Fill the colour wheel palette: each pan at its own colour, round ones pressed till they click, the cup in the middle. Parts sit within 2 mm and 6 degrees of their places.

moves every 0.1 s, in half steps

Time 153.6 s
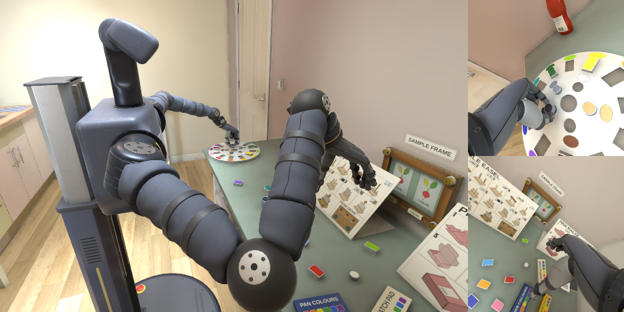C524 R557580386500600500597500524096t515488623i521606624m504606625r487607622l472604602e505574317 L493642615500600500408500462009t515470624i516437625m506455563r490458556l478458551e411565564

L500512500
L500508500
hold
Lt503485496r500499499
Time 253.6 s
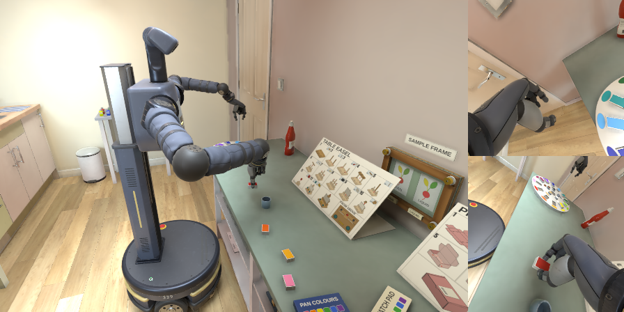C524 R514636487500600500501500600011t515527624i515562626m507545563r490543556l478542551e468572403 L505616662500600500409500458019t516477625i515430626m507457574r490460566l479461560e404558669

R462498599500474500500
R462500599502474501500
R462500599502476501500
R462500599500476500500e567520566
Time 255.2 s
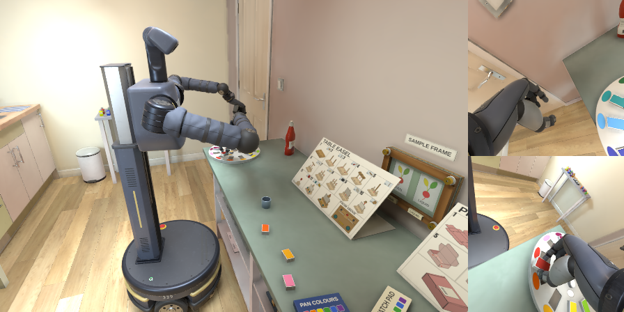C524 R481637575500600499430500572011t515527624i515562626m507545563r490543556l478542551e508587479 L505616662500600500409500458019t516477625i515430626m507457574r490460566l479461560e404558669

R475522565503478499500
R483522541503484499500
R490518524502490501500
R497510510500496500500
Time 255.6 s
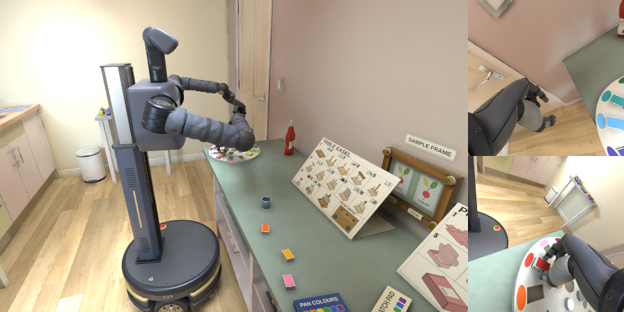C524 R478641584500600500423500564011t515527624i515562626m507545563r490543556l478542551e505590492 L505616662500600500409500458019t516477625i515430626m507457574r490460566l479461560e404558669

hold
hold
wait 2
R499502502
R499506504
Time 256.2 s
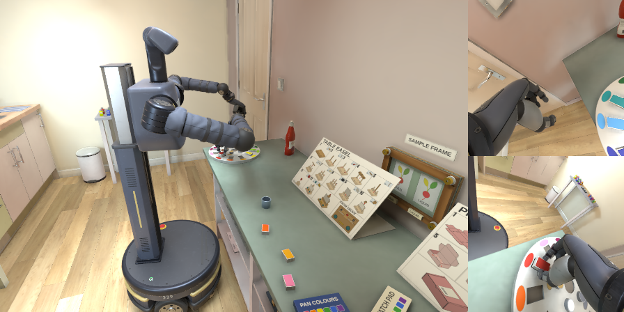C524 R478641584500600500423500564011t515527624i515562626m507545563r490543556l478542551e505590493 L505616662500600500409500458019t516477625i515430626m507457574r490460566l479461560e404558669

R499512502
R500514500
R500510500
hold
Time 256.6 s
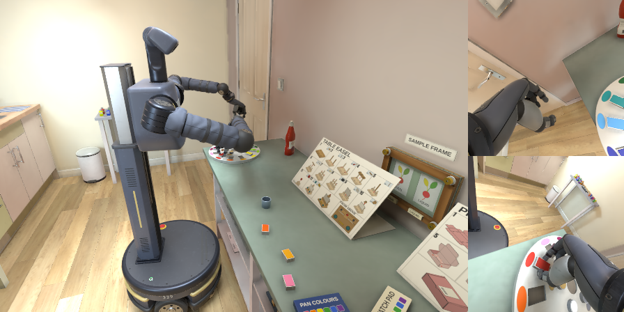C524 R478644584500600500423500564011t515527624i515562626m507545563r490543556l478542551e504591493 L505616662500600500409500458019t516477625i515430626m507457574r490460566l479461560e404558669

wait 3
Rt501508498i501493498
Rt500499500i500499500
Rt500499500i500501500
R500498500t500498500i500503500
R501486496500504500500t500497500i500504500
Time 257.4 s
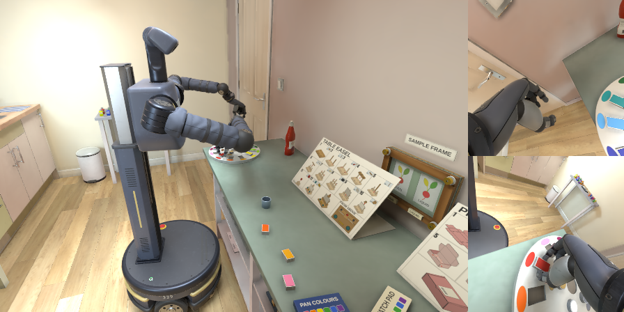C524 R478644584500600500423500564015t515525624i515565626m507545563r490543556l478542551e504591493 L505616662500600500409500458019t516477625i515430626m507457574r490460566l479461560e404558669

R503470490500510500500t500493500i500510500m500500502r500499502l500499501
R509466471500518500500t500494500m500497504r500496504l500500503e517476459
R514470450500526500500t500497500m500498507r500499505l500499503e520476431
R525480424500532500500m500499507r500499503l501497504e517482402
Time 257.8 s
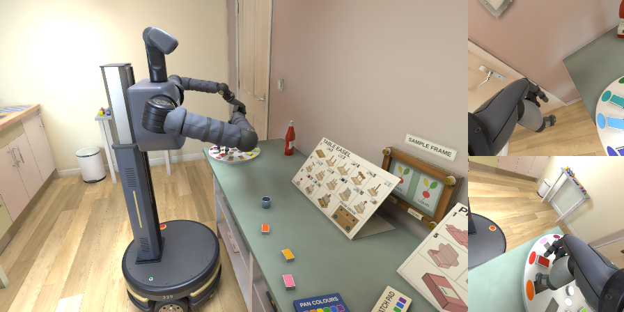C524 R480637577500600500434500575024t515519624i515574626m507542569r490541560l478541554e507587484 L505616662500600500409500458019t516477625i515430626m507457574r490460566l479461560e404558669

R531488405500534500500t500501500m500501506r500501504l501498504e508488383
R534494395500534500500l501499503e498488375
R532498395500532500500m500501502r500501503
R533500397499532502500r500500502l500500502
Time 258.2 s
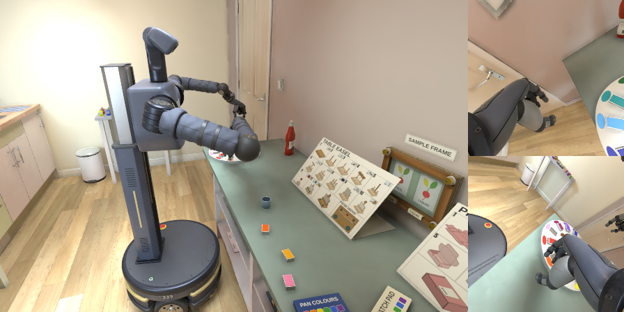C524 R487636554500600500455500589024t515520624i515574626m507543573r490542564l479539558e507585458 L505616662500600500409500458019t516477625i515430626m507457574r490460566l479461560e404558669

R533502399499532502500
R533502397500532500500r500499501
R533500397498532499500r500499501
R533500397498534499500
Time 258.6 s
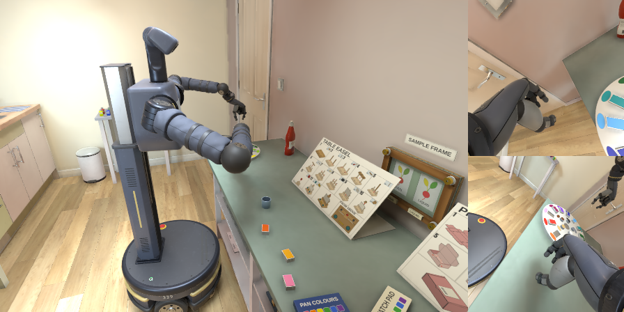C524 R494636532500600500478500598024t515520624i515574626m507544574r490541565l478539559e497583433 L505616662500600500409500458019t516477625i515430626m507457574r490460566l479461560e404558669

R533500397500534500500e433472401
R533500397500532500500
R533500397499532502500
R533500397497532501500
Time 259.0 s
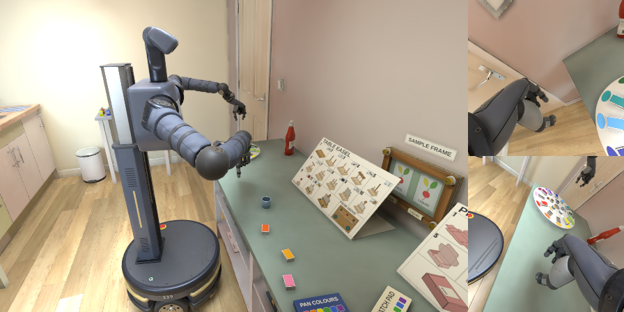C524 R501636510500600501503499600024t515520624i515574626m507544574r490540566l478539559e481577413 L505616662500600500409500458019t516477625i515430626m507457574r490460566l479461560e404557669

R533500397498532499500
R533500397500532500500
R533500397500534500500
R533500397498534499500
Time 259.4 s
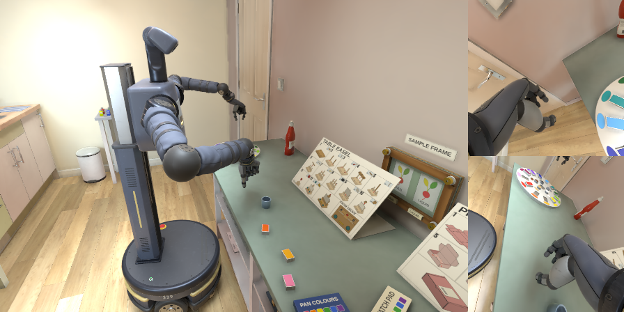C524 R508636488500600500527500596024t515520624i515574626m507544574r490540566l478539559e463571400 L505616662500600500409500458019t516477625i515430626m507457574r490460566l479461560e404557669

R533502397498532499500
R533500397500532500500
R535500398500534500500
R533500397500534500500
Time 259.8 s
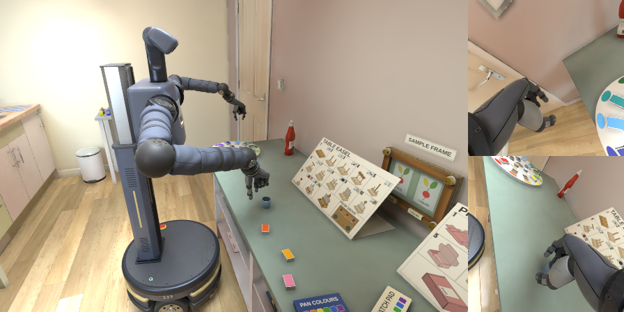C524 R515636465500600500550500587024t515520624i515574626m507544574r490540566l478539559e448565395 L505616662500600500409500458019t516477625i515430626m507457574r490460566l479461560e404557669

R533500397500532500500
R533500397500532500500
R533500397498534499500
R533500397498534499500
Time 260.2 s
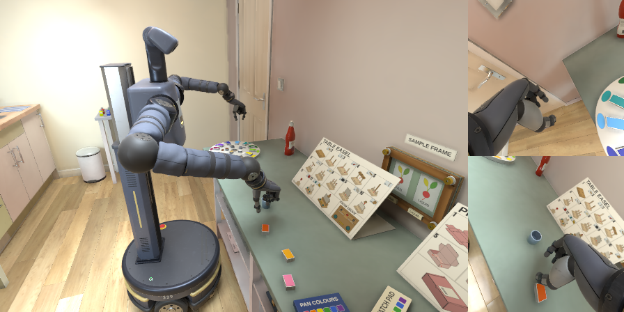C524 R522636443500600500570500572024t515520624i515574626m507544574r490540566l478539559e440560393 L505616662500600500409500458019t516477625i515430626m507457574r490460566l479461560e404557669

R533500397500532500500
R533502397500532500500
R533502397500532500500
R533504397498534499500
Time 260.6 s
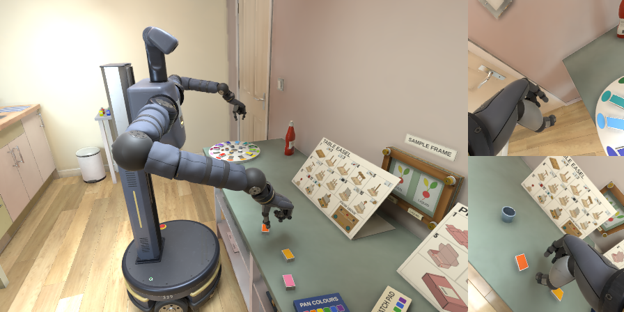C524 R529636421500600501585500553024t515520624i515574626m507544574r490540566l478539559e437559393 L505616662500600500409500458019t516477625i515430626m507457574r490460566l479461560e404557669

R533508399498534499500
R528518414500532500500
R522524431500528500500
R514524456498522499500
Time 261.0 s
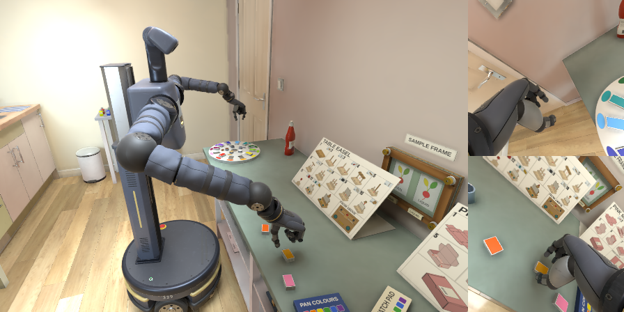C524 R534639405500600501594500534024t515520624i515574626m507544574r490540566l478539559e439560393 L505616662500600500409500458019t516477625i515430626m507457574r490460566l479461560e404557669

R508520475498514499500
R506516489
R506512496
hold
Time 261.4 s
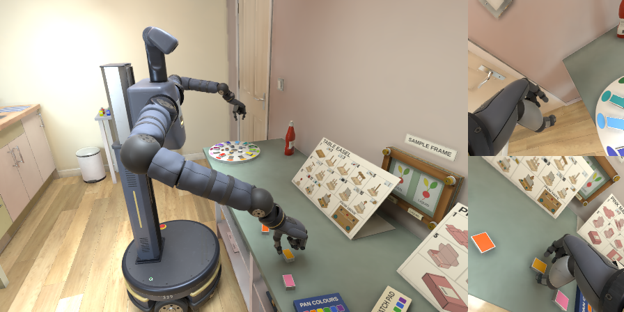C524 R535643401500600500596500528024t515520624i515574626m507544574r490540566l478539559e441561393 L505616662500600500409500458019t516477625i515430626m507457574r490460566l479461560e404557669

R501502498
R500500500
hold
R499502502t500504500i500494500
R500514500t500505500i500493500
R498524499t500505500i500493499
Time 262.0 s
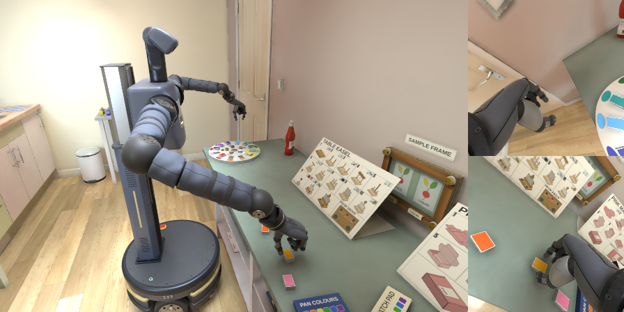C524 R535644401500600500596500529019t515523624i515569626m507544574r490540566l478539559e442562394 L505616662500600500409500458019t516477625i515430626m507457574r490460566l479461560e404557669

R500520500t500504500i500493499
R500510500t500504500i500494500
Rt500504500
Rt500502499i500498499
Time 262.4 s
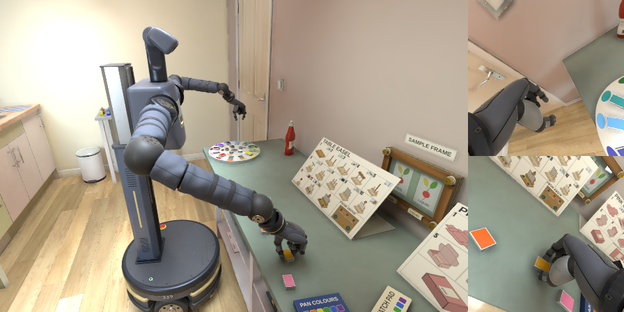C524 R535647401500600500596500529012t515527625i515564626m507544574r490540566l478539559e443562394 L505616662500600500409500458019t516477625i515430626m507457574r490460566l479461560e404557669

Rt500507498i501493497m500500499r500500499l501500499
Rt501513497i502488496m500500497r500500497l501500497
Rt501514496i502487496
R500496500t501514496m500500497r500500497l501500497
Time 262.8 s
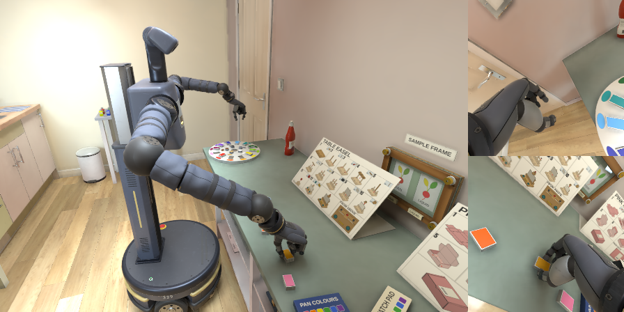C524 R535647401500600500596500529011t515528624i515563625m507544571r490540563l479539557e443562394 L505616662500600500409500458019t516477625i515430626m507457574r490460566l479461560e404557669

R501482503i502487496m500500497r500500497
R501468509m500500497l501501498
R499458529m500500497r500500497l500500498
R499456554
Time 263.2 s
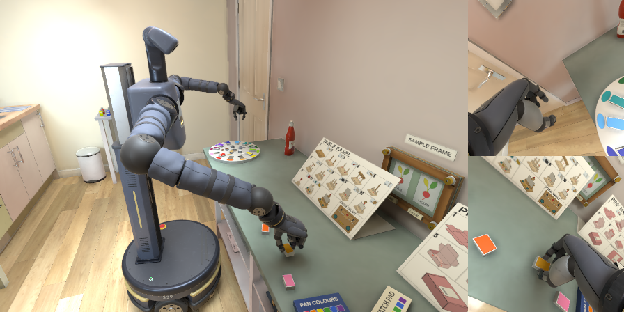C524 R535642404500600500596500528010t515528624i515563625m507544568r490540560l479539554e440561393 L505616662500600500409500458019t516477625i515430626m507457574r490460566l479461560e404557669

R499464582500498500500t501513497m500500497r500501497l500500498
R499474601
R498484611m500500497l500501499
R496494610m500501498r499501499l500501499
